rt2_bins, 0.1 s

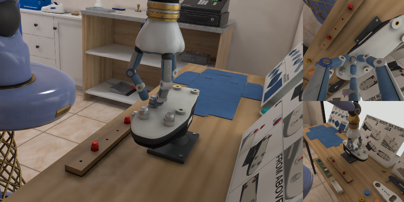R 517 -31 154, -1 0 -100, 98 22 -1, 22, tips 0 -20 146, 16 10 146, -17 9 146. Base. Camera 703 -518 356, -34 86 -38, 91 40 8

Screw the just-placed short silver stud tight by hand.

0 128 128 128 128 129 171 215 128 128 128 128 128 128 128 128 128 128 128 128
